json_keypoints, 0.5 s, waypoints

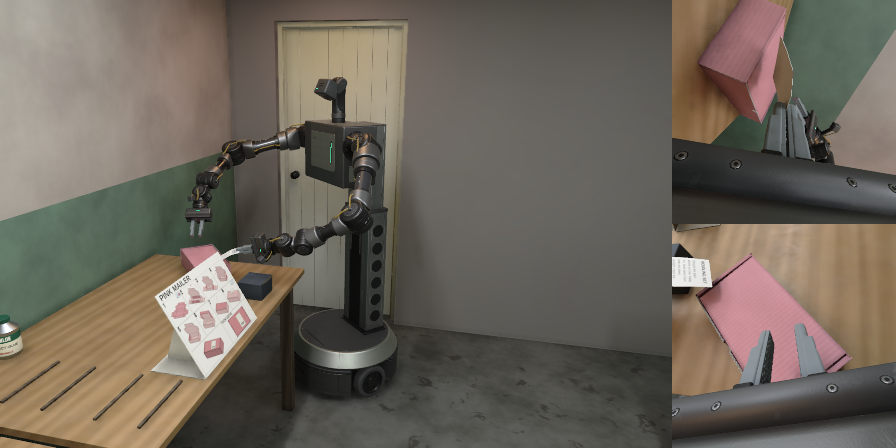R 705 -112 150, 37 64 -67, 86 -51 -2, 25. L 605 149 136, 64 -73 -21, 22 -9 97, 0. Base. Camera 1276 1989 816, -50 -82 -28, -85 52 1
{"right": {"points": [661.3, -188.6, 230.7, 686.2, -100.2, 150.3, 724.6, -123.0, 149.5]}, "left": {"points": [527.3, 237.6, 161.7, 606.9, 148.6, 145.8, 602.5, 150.4, 126.2]}, "base": [0.0, 0.0, 0.000]}

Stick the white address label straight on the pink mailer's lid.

{"right": {"points": [661.1, -188.8, 231.2, 686.0, -100.4, 150.8, 724.4, -123.3, 149.9]}, "left": {"points": [542.3, 87.9, 162.2, 641.3, 21.1, 146.6, 636.7, 21.9, 127.0]}, "base": [0.1, 0.0, 0.000]}
